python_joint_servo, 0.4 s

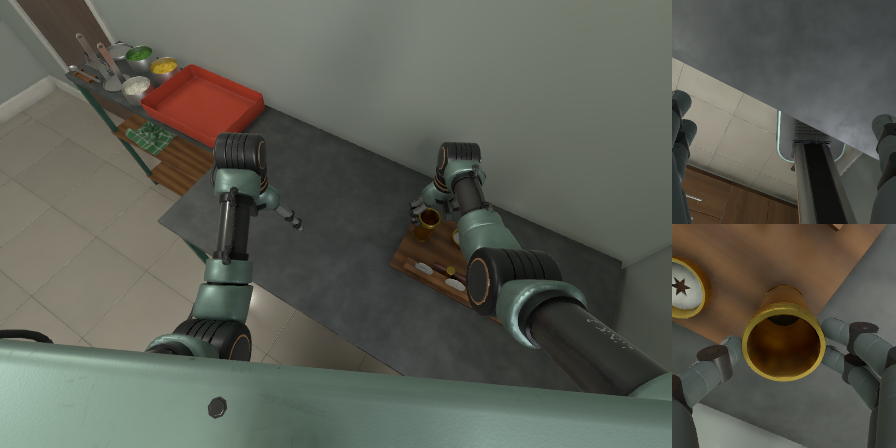R joints 38 -3 41 -2 -79 -98, 599 -211 110, 0 0 -100, -17 99 0, 55, tips 0 -38 146, 12 35 147, -12 34 147. L joints 13 -8 98 -8 -112 89, 479 195 218, 0 0 -100, 0 -100 0, 126, tips 0 75 145, 12 -74 147, -12 -74 147. Torso joints 877. Base. Camera 121 6 862, 50 4 -87, 8 -100 0
right.servo_j([0.667, -0.045, 0.720, -0.034, -1.383, -1.708])
right.gripper.move(0.055)
right.move_thumb(0.000, -0.038, 0.146)
right.move_index(0.012, 0.035, 0.147)
right.move_middle(-0.012, 0.034, 0.147)
left.servo_j([0.233, -0.140, 1.719, -0.147, -1.949, 1.549])
left.gripper.move(0.126)
left.move_thumb(0.000, 0.075, 0.145)
left.move_index(0.012, -0.074, 0.147)
left.move_middle(-0.012, -0.074, 0.147)
torso.move(0.877)
base.move(0.000, 0.000, 0.000)

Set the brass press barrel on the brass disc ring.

right.servo_j([0.661, -0.042, 0.747, -0.032, -1.406, -1.729])
right.gripper.move(0.035)
right.move_thumb(0.000, -0.002, 0.133)
right.move_index(0.012, 0.008, 0.139)
right.move_middle(-0.012, 0.007, 0.139)
left.servo_j([0.232, -0.140, 1.720, -0.146, -1.949, 1.549])
